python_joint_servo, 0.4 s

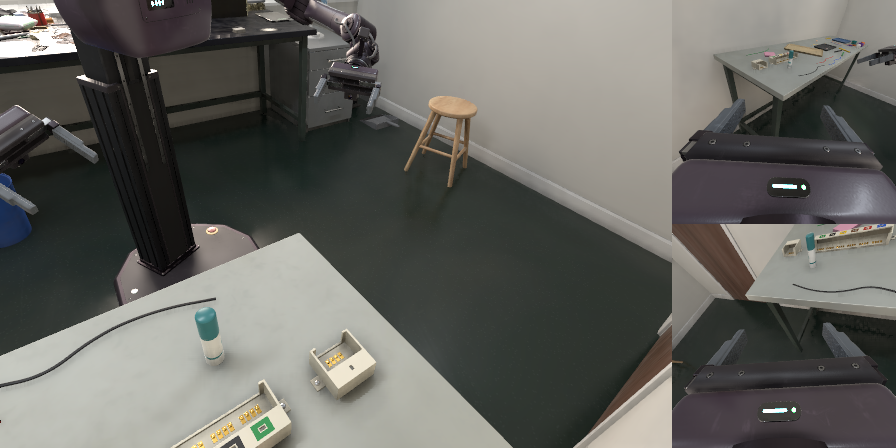R joints 6 122 -110 138 66 14 -99, 246 -392 129, 86 17 -48, 5 -97 -25, 110. L joints 28 59 -40 104 -37 30 -133, 498 97 164, 23 -95 -23, -97 -24 2, 110. Torso joints 703. Base. Camera 848 -652 483, -32 71 -63, 88 46 7
right.servo_j([0.101, 2.137, -1.913, 2.408, 1.150, 0.236, -1.722])
right.gripper.move(0.110)
left.servo_j([0.487, 1.033, -0.693, 1.809, -0.643, 0.528, -2.315])
left.gripper.move(0.110)
torso.move(0.703)
base.move(0.000, 0.000, 0.000)

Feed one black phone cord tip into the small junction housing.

right.servo_j([0.101, 2.137, -1.909, 2.408, 1.147, 0.234, -1.722])
left.servo_j([0.489, 1.031, -0.694, 1.805, -0.644, 0.530, -2.316])
base.move(0.072, -0.018, 0.104)
